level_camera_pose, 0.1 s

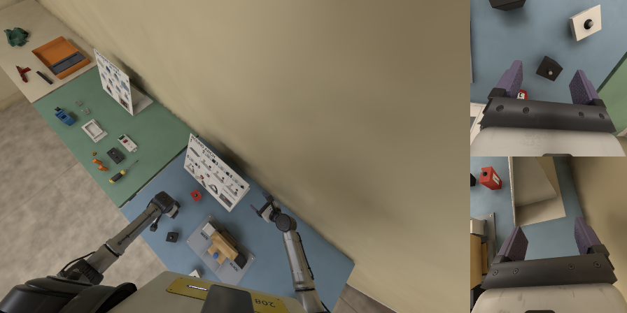R 125 843 87, -57 58 59, 72 0 69, 80. L -354 876 44, -24 96 -16, -85 -13 51, 80. Base. Head 10 68. Camera 1803, 0 93 37, 100 0 0
R531711272443558559572500569080 L412719261476596484415487551080 B500500500 E500500

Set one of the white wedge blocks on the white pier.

L409719259467593484425484564080
